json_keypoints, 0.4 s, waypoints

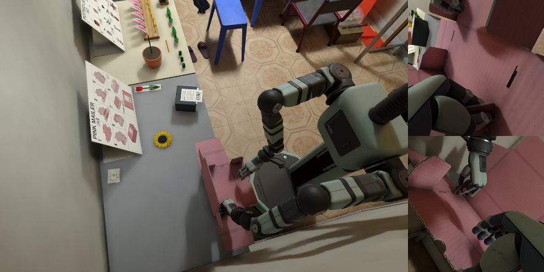R 420 -4 30, 31 19 -93, 89 29 36, 60, tips 12 3 105, 18 75 105, 4 75 105, -10 76 102. L 572 133 22, 36 15 -92, -2 99 15, 0, tips 14 -32 104, 19 -43 106, 4 -42 104, -11 -39 101. Base. Camera 742 226 1161, -14 -39 -91, -97 24 4
{"right": {"points": [382.2, -27.1, 141.6, 384.4, -15.7, 15.7, 455.2, 7.2, 44.2], "thumb": [12.3, 3.1, 104.6], "index": [17.5, 75.4, 105.5], "middle": [3.7, 75.3, 105.1], "ring": [-10.4, 76.2, 102.0]}, "left": {"points": [528.5, 115.6, 132.9, 571.5, 143.2, 23.9, 571.9, 123.4, 20.9], "thumb": [14.4, -32.0, 104.1], "index": [18.7, -43.1, 105.8], "middle": [4.1, -41.7, 104.0], "ring": [-10.6, -39.1, 101.4]}, "base": [0.0, 0.0, 0.000]}

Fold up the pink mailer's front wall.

{"right": {"points": [390.5, -26.6, 106.5, 402.3, -12.4, -18.5, 470.9, 9.2, 15.7], "thumb": [12.5, 2.8, 104.6], "index": [17.5, 75.6, 105.5], "middle": [3.7, 75.5, 105.1], "ring": [-10.4, 76.1, 102.0]}, "left": {"points": [528.5, 116.1, 130.6, 571.1, 143.7, 21.4, 571.5, 123.9, 18.3], "thumb": [13.4, -49.0, 97.1], "index": [16.3, -29.7, 99.7], "middle": [3.3, -39.9, 102.9], "ring": [-10.2, -37.7, 100.7]}, "base": [-0.1, 0.0, 0.000]}
